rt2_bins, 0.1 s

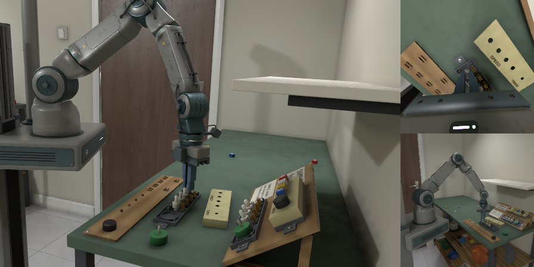R 494 -220 839, 0 0 -100, 61 -79 0, 8. Base. Camera 451 -1057 1164, 8 98 -20, 100 -7 6

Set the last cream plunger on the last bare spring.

0 128 128 128 128 128 129 145 128 128 128
